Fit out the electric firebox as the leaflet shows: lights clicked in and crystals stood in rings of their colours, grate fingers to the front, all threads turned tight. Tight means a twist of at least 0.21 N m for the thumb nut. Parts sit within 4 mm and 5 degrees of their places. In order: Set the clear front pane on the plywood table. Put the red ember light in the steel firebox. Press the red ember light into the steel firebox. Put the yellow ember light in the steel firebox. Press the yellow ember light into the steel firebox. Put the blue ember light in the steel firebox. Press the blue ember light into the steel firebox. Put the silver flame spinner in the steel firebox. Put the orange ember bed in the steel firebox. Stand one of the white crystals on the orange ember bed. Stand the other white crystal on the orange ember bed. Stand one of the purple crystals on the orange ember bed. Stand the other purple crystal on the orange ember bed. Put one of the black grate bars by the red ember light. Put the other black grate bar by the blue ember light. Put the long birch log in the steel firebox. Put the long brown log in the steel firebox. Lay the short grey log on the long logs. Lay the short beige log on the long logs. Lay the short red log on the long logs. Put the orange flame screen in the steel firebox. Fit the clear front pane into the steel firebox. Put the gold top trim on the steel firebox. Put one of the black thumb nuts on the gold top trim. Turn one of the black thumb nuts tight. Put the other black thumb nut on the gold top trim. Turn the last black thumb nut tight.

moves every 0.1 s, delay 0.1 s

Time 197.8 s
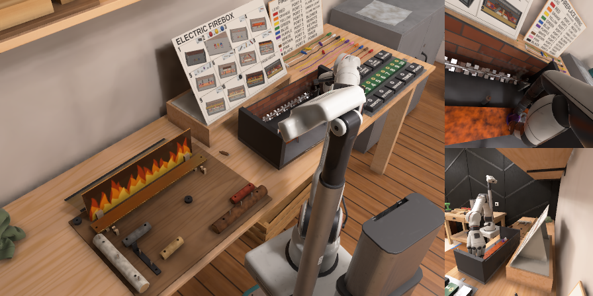C543 R613783622512599497486505599005t521547676i522583678m509565589r486561580l469560572e587687497

Rt500499500i500502500
Rt500498500i500503500
Rt500498500i499503500
Rt500492500i498511500m500498504r500499502l501498503
Rt500491500i498515499m500500506r500499505l501497504
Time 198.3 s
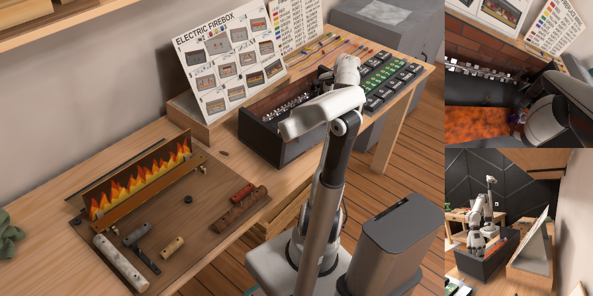C543 R613783622512599497486505599009t521544676i522584678m509565589r486561580l469560572e587687497

Rt500494500i499515499m500499507r500498505l500497508
Rt500499500i499510499m500496507r500498509l499499505
R499496499i500500501m499497507l501499504
R499489499i500495501m499498506r500499507l501500502
R499481499i501494501r500500503l501500502
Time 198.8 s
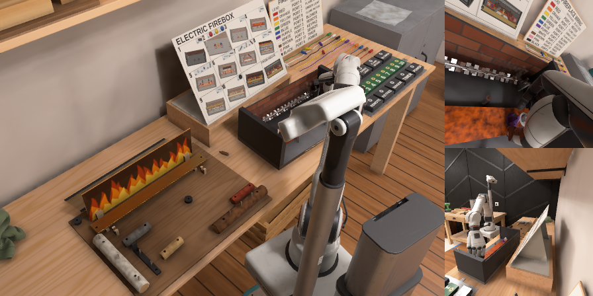C543 R612783622512599497486505599023t521537676i521601677m509560599r486557590l469556580e587687497

R499475499m500500503r500500503l501500502
R499477499m500501503l500500503
R500486499
Rl500500502
Rm500501502
